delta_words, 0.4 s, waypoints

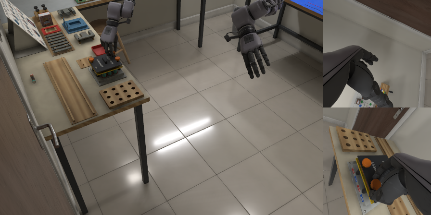R -284 880 1382, 0 100 0, -34 0 -94, 28, tips 15 25 124, 22 68 126, 5 68 125, -11 40 65, -27 38 58. L 333 659 887, 39 78 -49, 32 39 87, 96, tips 15 12 123, 26 -105 124, 5 -106 125, -16 -106 122, -40 -102 103. Base. Camera 1778, -1 69 73, 100 2 0

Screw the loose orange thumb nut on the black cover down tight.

R left 1 away 1 tipaway 1 ccw 34t500500500i500499500m500500500r500500501l500500501 L right 0 B500500500
